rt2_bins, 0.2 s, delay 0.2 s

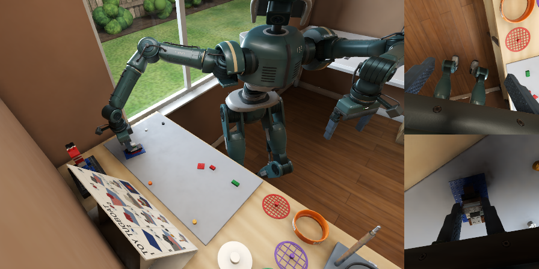R 49 -701 62, -8 6 -100, -98 -21 6, 31. L 475 21 310, 0 0 -100, 0 -100 0, 110. Base. Camera 851 -540 797, -71 18 -68, 28 96 -4

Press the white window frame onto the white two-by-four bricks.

0 126 127 128 127 126 128 255 128 128 128 128 128 128 0 128 128 128
